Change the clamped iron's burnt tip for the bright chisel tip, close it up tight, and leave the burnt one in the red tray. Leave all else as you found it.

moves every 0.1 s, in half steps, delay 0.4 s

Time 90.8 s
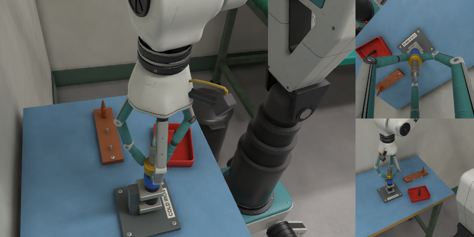C546 R502606327499600500415500448024t500482699i516510699m484510699e481506411

R502498500500554500500
hold
hold
hold
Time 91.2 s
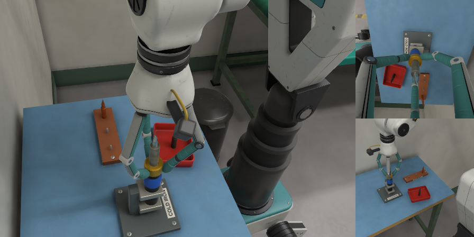C546 R502606326500600500404500527024t500483698i517510699m484510699e488498409

hold
R502498498500494500500t500509498i488494496m511493496
R502498498500482500500t500501500i499500500m500500501
R502498498500442500500t500499500i501500500m499500500
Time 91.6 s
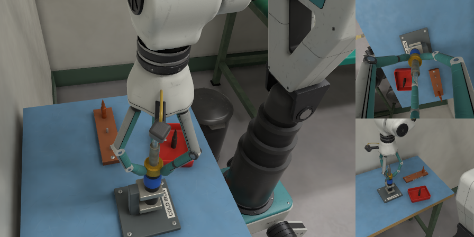C546 R502606326500600500413500549024t500482698i517510699m484510699e491495409

R502498498500400500500t500498500i501500500m499501500
R502498500500370500500i502500499m499501499e450554511
R502498500500358500500t500498500i502500500m499502500
R502498498500352502500t500498500i502501500m498501500e458552508
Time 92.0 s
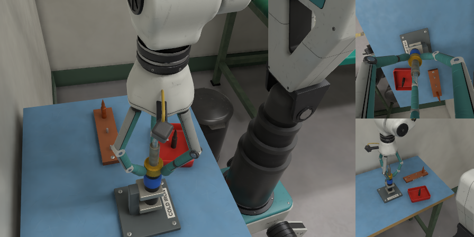C546 R502606326500600500410500543027t500481699i517511699m483510699e491495409

R502498498500350500500t500498500
R502498498500350500500t500498500i501501500
R502500498500352500500t500498500i501501500m499501500e465556505
R502500498500352500500t500498500m499501500
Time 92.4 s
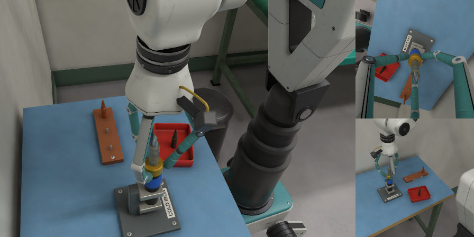C546 R502606326500600500404500473031t500479699i520511699m481512699e484503411

R502498498500350500500e476548499
R504498501502350500500i501500500m499500500
R502498500502350502500
R504498499500350500500t500499500e480548501
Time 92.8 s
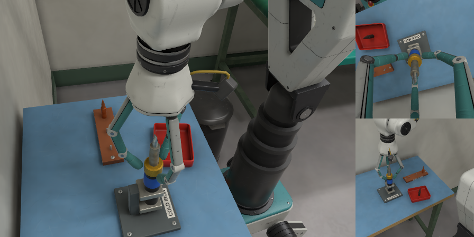C546 R502606326500600500457500410035t500476699i521512699m479512699e477512412

R502498498500350500500
R502500498500350500500e486538500
R502498498500350500500
R504498499500350500500
